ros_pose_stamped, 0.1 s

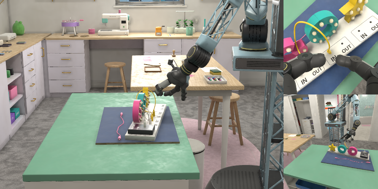R 509 450 943, 62 -26 -73, -58 -79 -20, 18, tips 0 -22 158, 30 125 157, 0 19 160, -30 125 157. Camera 237 2385 1445, 18 -95 -25, -98 -19 -1
pose: {position: {x: 0.5087, y: 0.4499, z: 0.9433}, orientation: {x: 0.874, y: -0.322, z: 0.364, w: 0.017}}
gripper: {position: 0.0176}
thumb: {thumb_x: 0.0000, thumb_y: -0.0217, thumb_z: 0.1578}
index: {index_x: 0.0303, index_y: 0.1248, index_z: 0.1568}
middle: {middle_x: 0.0000, middle_y: 0.0193, middle_z: 0.1603}
ring: {ring_x: -0.0303, ring_y: 0.1249, ring_z: 0.1566}

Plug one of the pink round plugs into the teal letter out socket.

pose: {position: {x: 0.5083, y: 0.4555, z: 0.9455}, orientation: {x: 0.875, y: -0.320, z: 0.362, w: 0.018}}
gripper: {position: 0.0173}
thumb: {thumb_x: 0.0000, thumb_y: -0.0214, thumb_z: 0.1578}
index: {index_x: 0.0303, index_y: 0.1247, index_z: 0.1569}
middle: {middle_x: 0.0000, middle_y: 0.0195, middle_z: 0.1602}
ring: {ring_x: -0.0303, ring_y: 0.1259, ring_z: 0.1560}
